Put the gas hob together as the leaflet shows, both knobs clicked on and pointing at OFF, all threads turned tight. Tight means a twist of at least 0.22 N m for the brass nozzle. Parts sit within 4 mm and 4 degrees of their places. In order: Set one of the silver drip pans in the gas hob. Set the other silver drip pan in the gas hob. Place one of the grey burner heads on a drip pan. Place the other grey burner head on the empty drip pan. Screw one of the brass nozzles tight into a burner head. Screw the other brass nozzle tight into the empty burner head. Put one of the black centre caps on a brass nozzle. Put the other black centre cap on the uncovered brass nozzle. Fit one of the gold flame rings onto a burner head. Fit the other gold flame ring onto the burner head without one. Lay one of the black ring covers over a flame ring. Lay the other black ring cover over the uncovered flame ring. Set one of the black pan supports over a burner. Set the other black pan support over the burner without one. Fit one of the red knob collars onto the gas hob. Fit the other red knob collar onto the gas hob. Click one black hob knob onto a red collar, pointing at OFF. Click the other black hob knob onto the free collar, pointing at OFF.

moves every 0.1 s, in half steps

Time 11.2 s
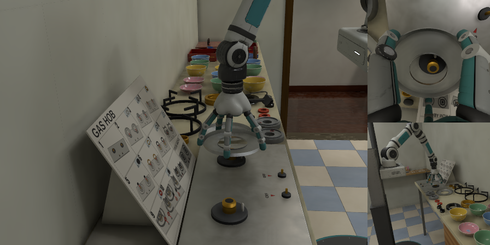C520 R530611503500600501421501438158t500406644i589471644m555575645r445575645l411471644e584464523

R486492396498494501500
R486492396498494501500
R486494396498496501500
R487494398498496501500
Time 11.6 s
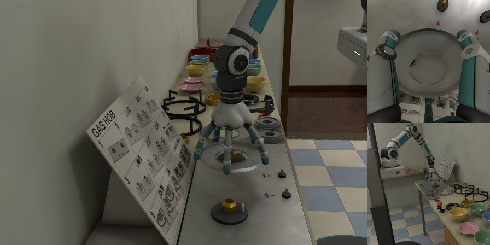C520 R526610479500600501424500435158t500406644i589471644m555575645r445575645l411471644e585471512

R487492398498496501500
R486492396498496501500
R486494396498494501500
R486498396498494501500
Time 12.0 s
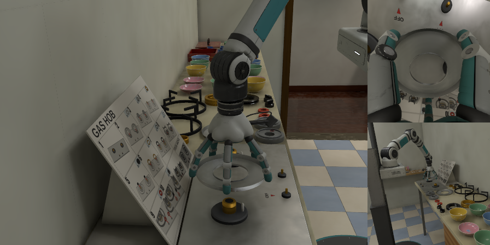C520 R523610456500600500426500433158t500406644i589471644m555575645r445575645l411471644e586480501

R487504402500496500500t500518505i475508507m486479507l525508507
R489516421500496500500
R493528443
R498536471
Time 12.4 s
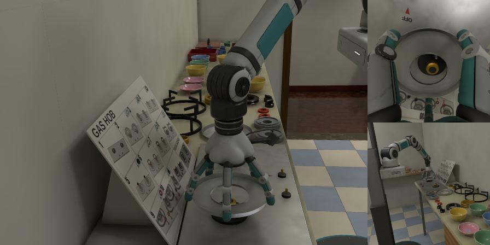C520 R520614437501600501428501431158t500406644i589471644m555575645r445575645l411471644e585495493

R502536493
R503522501
R503508501
hold
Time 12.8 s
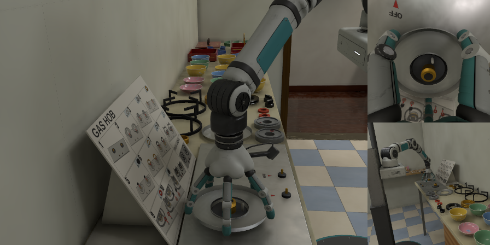C520 R520620436500600501428501431158t500406644i589471644m555575645r445575645l411471644e585500492

hold
R501496502498500501500
hold
R503496503
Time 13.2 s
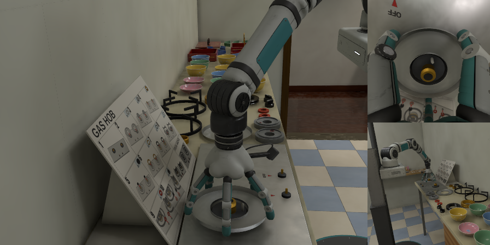C520 R520620436500600500428500431158t500406644i589471644m555575645r445575645l411471644e585500492

hold
hold
R501498502
R501500504t500519506i475507507r514480507
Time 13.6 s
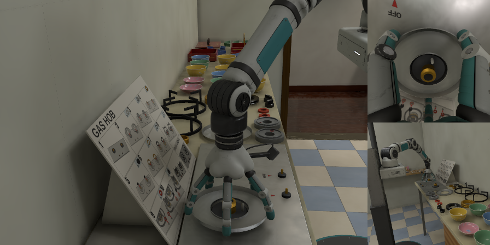C520 R520620436500600500428500431158t500406644i589471644m555575645r445575645l411471644e585500492

R501502504
R503504503
R503508503
R503508501
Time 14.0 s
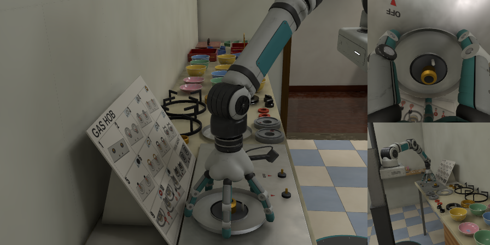C520 R520622436500600500428500431158t500406644i589471644m555575645r445575645l411471644e584502492

R503504501
R503502501
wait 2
R503500503t500515505i481505506m490484506r511485506l518505506
Rt500505502i494502503m497495503r504495503l506502503
Rt500499500i501500500m500501500r499500500l499500500
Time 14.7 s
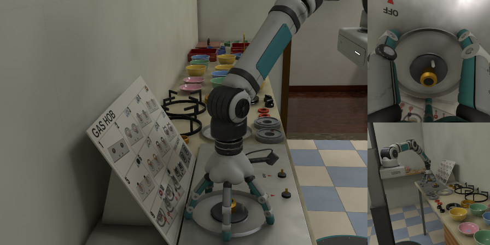C520 R520624436500600500428500431158t500405644i591470644m556577644r444577644l409470644e584503492

hold
Rt500499499i500500499m500500499r500500499l500500499
R503494501i500500499m500500499r500500499l500500499
R503480501t500498498i502499498m502502498r499502498l498499498
R502462506m501501499
R504454522500498500500t500497498m501501499
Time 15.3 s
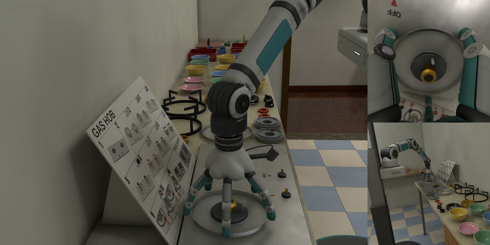C520 R520620436500600500428500431158t500403642i592470642m557578643r443578642l408470642e585500492

R506456543500496500500t500499500i501500500
R508464572500494500500m501501499
R512476594500492500500r500501500
R514486604500490500500
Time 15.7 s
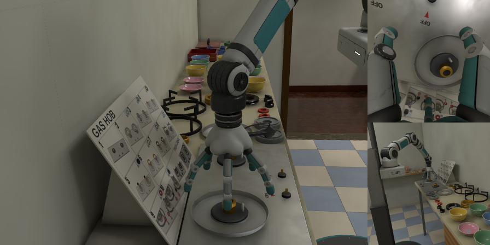C520 R521613451500600500431500427158t500402642i593469642m558579642r443579642l407469642e585485499

R513490606502490499500
R513494606502492499500
R514496604500492500500
R514494604500490500500
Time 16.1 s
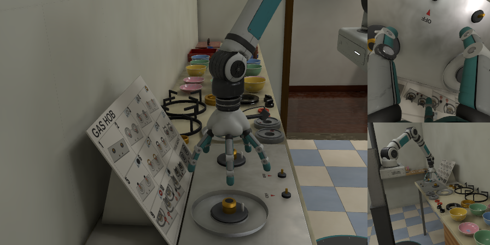C520 R524612474500600499437499423158t500402642i593469642m558579642r442580642l407469642e584474510

R513494606502490499500
R513496606502490499500
R513496606500490500500
R512494605500492500500
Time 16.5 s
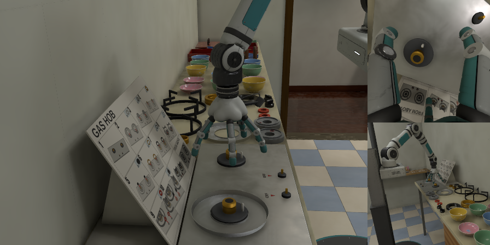C520 R526611498500600499443499418158t500402642i593469642m558579642r442580642l407469642e583467521

R514494604502492499500
R514496606503490501500
R513496606501490502500
R512496605500490500500
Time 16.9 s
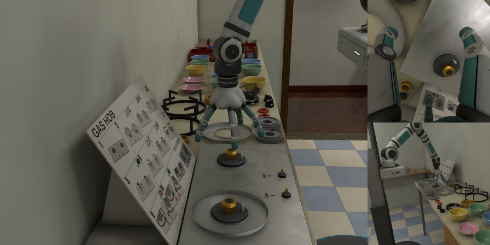C520 R529610521499600500449499414158t500402642i593469642m558579642r443580642l407469642e583462534

R512494605502490499500
R512496605502492499500
R512498605500492500500
R513504602500490500500
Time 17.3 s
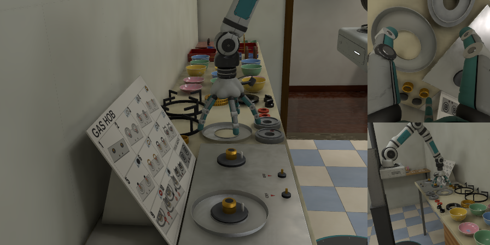C520 R531610544500600499456499410158t500402642i593469642m558579642r443580642l407469642e583460546

R512512594502492499500
R509520569502494499500
R506524543
R505518519501498502500
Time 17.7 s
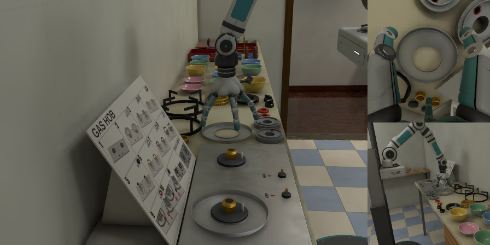C520 R532614560500600499460500408158t500402642i593469642m558579642r443580642l407469642e582463555

R502508506
R503502501
hold
hold
hold
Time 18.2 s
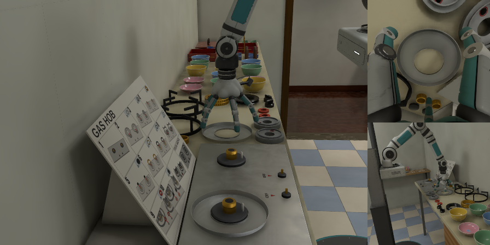C520 R532616560500600500461500408158t500402642i593469642m558579642r443580642l407469642e581463556

R502516499
R502536499499502498500
R500544500
R501542502t500502501i498501501r501498501l500501500
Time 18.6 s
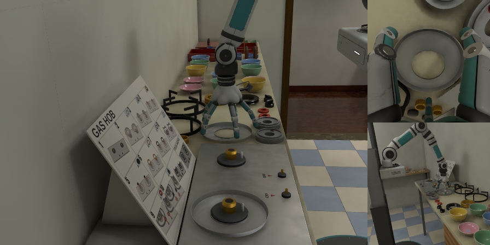C520 R532622560501600500460500408158t500402642i593469642m558579642r443580642l407469642e577468556

R503526501t500506503i495502503m498498502r503496503l503502502
R503510501501500502500t500505503m496495504r505493504l507503504
R503502501i496501503m494492505r502496503l509503505
Rt500501500i496501502m499499501r501498501l501500500
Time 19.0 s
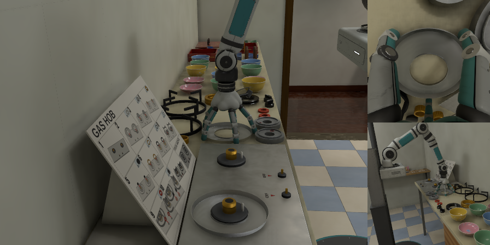C520 R532626560500600500460500408158t500405644i591470644m556577644r445577644l410471644e576471556

Rt500507502i486504505m494492503r507489504l509503503
Rt500514505i476508507m488484506r514481507l519506506
Rt500517505i474509507m486480506r516478507l524507507
hold
R503498501t500516505
R503482501r516479507
R502464499
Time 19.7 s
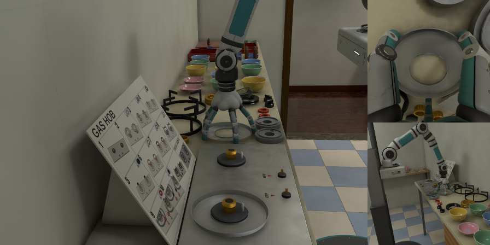C520 R532625560500600500460500408158t500406644i588471645m554575644r445575644l411471644e576470556

R502452482500500500500
R500450460
R498458432
R496470410
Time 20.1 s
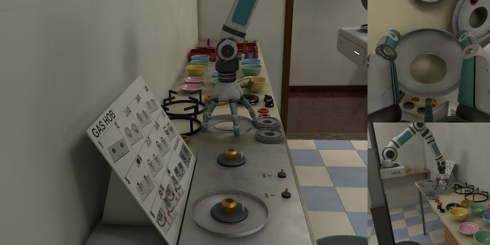C520 R532615551500600500460500408158t500406644i588471645m554575644r445575644l411471644e581463550

R496478399
R495482397
R495484397
R496488399
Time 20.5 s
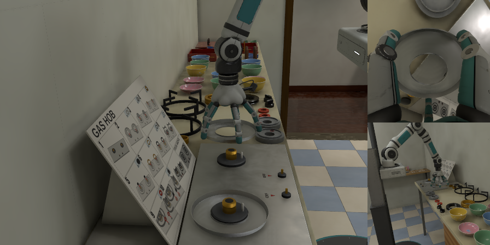C520 R530612528500600501460501408158t500406644i588471645m554575644r445575644l411471644e583462537

R496492399i475507507m488481506l523508507
R497498403
R498510422
R500524444
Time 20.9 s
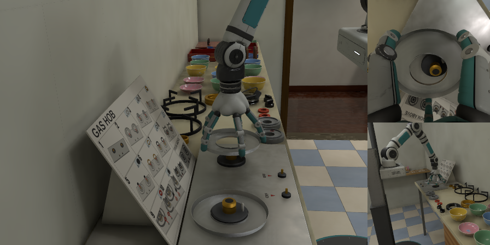C520 R529613507500600501460501408158t500406644i588471645m554575644r445575644l411471644e583465525

R500532472
R502534493
R503524501
R501510502
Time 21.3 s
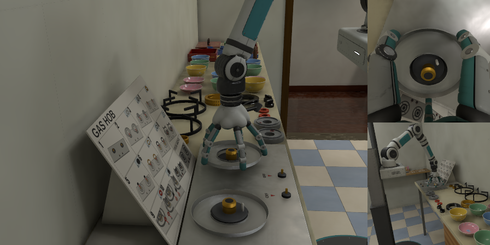C520 R529620503500600500460500408158t500406644i588471645m554575644r445575644l411471644e580471522

hold
hold
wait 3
R501496504
Rm489481506l523506507
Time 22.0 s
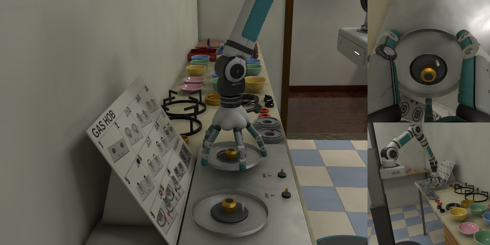C520 R529620503500600500460500408158t500406644i588471645m554575644r445575644l411471644e580471522

R503496503
hold
hold
R502498499
R502500499
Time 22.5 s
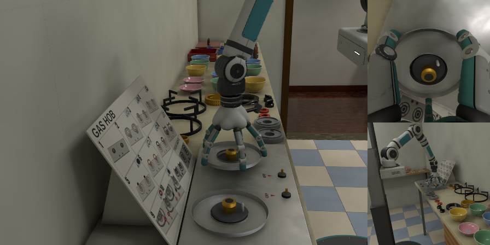C520 R529620503500600500460500408158t500406644i588471644m555574644r445575644l411471644e580471522

R502504499
R503506501
R503508501
R503508501
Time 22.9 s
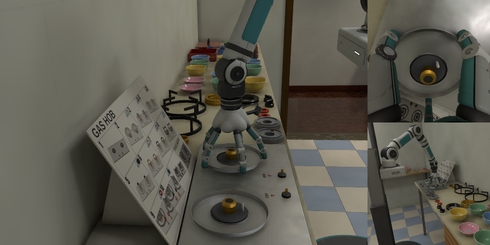C520 R529622503500600500460500408158t500406644i588471644m555574644r445575644l411471644e579473522

R503506501
R501502502
hold
R503498503
hold
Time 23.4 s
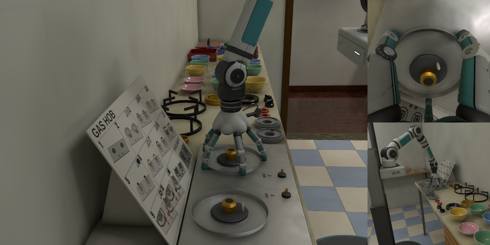C520 R529624503500600500460500408158t500406644i588471644m555574644r445575644l411471644e579473522

Rt499517505i476507507m488482506
R503500501t499513504i482505506m491486505r512484506l517504506
Rt500504501i494502502m497496502r504495502l506501502
Rt500499500i501500500m501500500r500501500l499500500
hold
Rt500499500i500500499m500500501r500501500l499500500
Rt500500499i500500499m500500501r500500499l500500499
R501496502t500498498i502499498m501502500r498502498l498499498
R501490502t500496496i504499497m502503498r497503496l496499496
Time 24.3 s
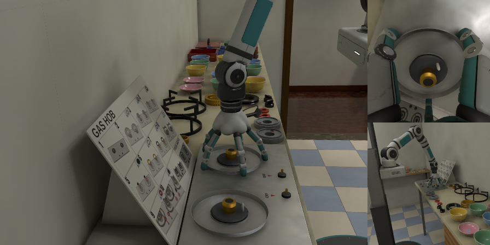C520 R529624503500600500460500408158t500403642i591470642m557577644r444577643l409470642e579474522

R503482503t500496498r497503497l496499497
R509476507t500498499i502500499m501502498r499502499
R515474516t500502502i501500500m497497502r499502500l497499499
R520472525t500506504i497501502m495493504r502498502l501500502
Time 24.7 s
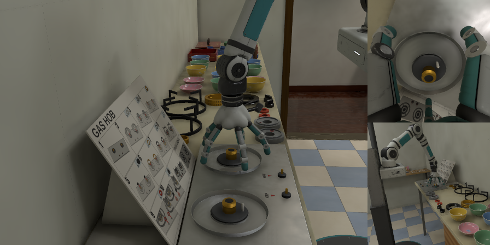C520 R531619504500600500460500408158t500400640i594469641m558579642r441581640l405469639e581470523

R530474534500502500500t500509506i494502505m493491505r504495505l505502505
R535478540t500511505i491503506m493491503r506492506l510503507
R538482543t500509503i490503505m494492502r507491505l512504506
R539484545t500507501i489504502m494492500r507490502l512504503
